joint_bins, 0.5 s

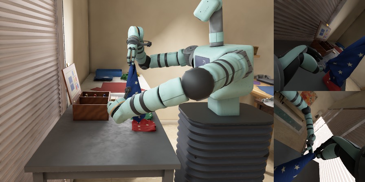R joints 74 44 -29 113 112 -85 27, 455 -7 362, 8 29 -95, 25 92 30, 0, tips 12 38 104, 18 42 105, 3 37 105. L joints 76 64 -88 89 -6 47 141, 502 97 190, -51 -83 -23, -86 50 12, 18, tips 13 -27 103, 18 -56 105, 3 -58 105. Torso joints 217. Base. Camera 520 1014 478, -9 -97 -24, -100 8 3

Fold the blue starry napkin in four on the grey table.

128 128 128 128 128 128 128 0 128 128 128 128 128 128 128 128 128 128 115 127 136 132 116 133 77 128 132 129 128 126 128 128 128 128 128 128 128 128
